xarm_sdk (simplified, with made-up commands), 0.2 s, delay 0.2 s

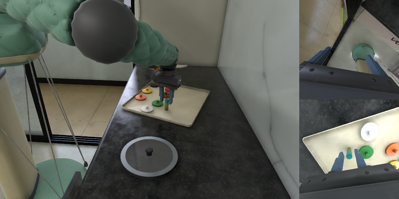R 673 -268 57, 0 0 -100, -73 68 0, 33. L 456 451 242, 0 0 -100, 0 -100 0, 110. Base. Camera 393 -1066 515, 22 85 -47, 97 -24 0
right.set_servo_cartesian([672.6, -267.5, 57.4, -179.9, 0.1, -133.1])
right.set_gripper_position(258)
left.set_servo_cartesian([456.4, 451.4, 241.8, 179.9, 0.2, 0.0])
left.set_gripper_position(850)
base.move(0.0, 0.0, 0.0)

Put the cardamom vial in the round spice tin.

right.set_servo_cartesian([672.9, -267.6, 57.4, -179.9, 0.1, -133.1])
right.set_gripper_position(72)
left.set_servo_cartesian([456.1, 451.4, 241.7, 180.0, 0.2, 0.0])
